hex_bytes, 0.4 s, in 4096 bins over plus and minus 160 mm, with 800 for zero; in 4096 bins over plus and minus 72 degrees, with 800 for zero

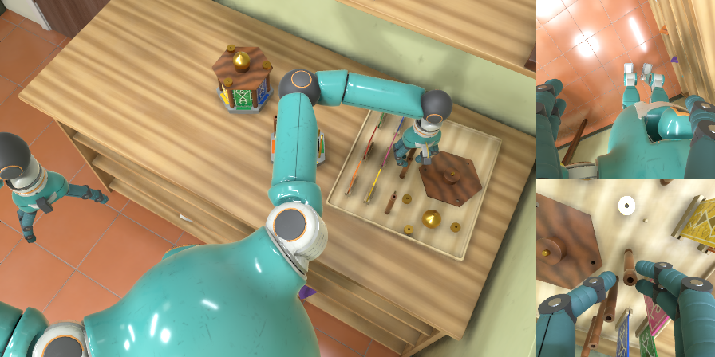R 337 1150 633, 0 100 0, -100 0 -4, 20, tips 0 -19 146, 12 18 147, -12 18 147. L -421 881 371, 0 100 0, 88 0 47, 126, tips 0 75 145, 12 -74 147, -12 -74 147. Base. Camera 1257, -3 89 45, 100 3 0

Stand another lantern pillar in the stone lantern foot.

800800825800800800D9C8008238008007E38038007E1800800800800800800800000800800800800800800800800800800800800
